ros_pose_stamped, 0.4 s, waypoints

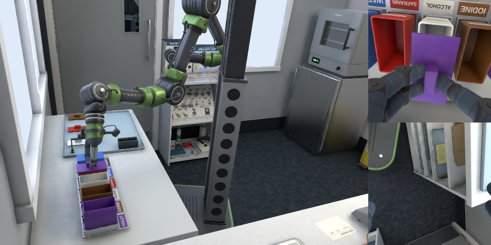R 225 -174 128, 35 18 -92, 87 31 39, 126, tips 0 -75 146, 12 74 147, -12 74 147. L 429 639 167, 15 -1 -99, -37 93 -6, 9, tips 0 15 145, 12 -12 147, -12 -12 146. Base. Camera 136 1503 746, -2 -90 -43, -100 -1 7
right_pose: {position: {x: 0.2247, y: -0.1741, z: 0.1282}, orientation: {x: 0.562, y: 0.802, z: 0.178, w: 0.094}}
right_gripper: {position: 0.1261}
right_thumb: {thumb_x: 0.0000, thumb_y: -0.0749, thumb_z: 0.1456}
right_index: {index_x: 0.0115, index_y: 0.0737, index_z: 0.1467}
right_middle: {middle_x: -0.0115, middle_y: 0.0737, middle_z: 0.1467}
left_pose: {position: {x: 0.4286, y: 0.6389, z: 0.1668}, orientation: {x: -0.193, y: 0.978, z: -0.018, w: 0.074}}
left_gripper: {position: 0.0093}
left_thumb: {thumb_x: 0.0000, thumb_y: 0.0147, thumb_z: 0.1446}
left_index: {index_x: 0.0115, index_y: -0.0116, index_z: 0.1466}
left_middle: {middle_x: -0.0115, middle_y: -0.0118, middle_z: 0.1463}
base: {forward: 0.0000, left: 0.0000, turn_left: 0.000}

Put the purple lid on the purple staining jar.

right_pose: {position: {x: 0.2246, y: -0.1737, z: 0.1283}, orientation: {x: 0.562, y: 0.802, z: 0.178, w: 0.093}}
right_index: {index_x: 0.0115, index_y: 0.0736, index_z: 0.1468}
right_middle: {middle_x: -0.0115, middle_y: 0.0736, middle_z: 0.1468}
left_pose: {position: {x: 0.3787, y: 0.7448, z: 0.1503}, orientation: {x: -0.198, y: 0.977, z: -0.016, w: 0.074}}
left_gripper: {position: 0.0000}
left_thumb: {thumb_x: 0.0000, thumb_y: 0.0048, thumb_z: 0.1408}
left_index: {index_x: 0.0115, index_y: -0.0035, index_z: 0.1437}
left_middle: {middle_x: -0.0115, middle_y: -0.0038, middle_z: 0.1435}
base: {forward: 0.0002, left: -0.0002, turn_left: 0.000}
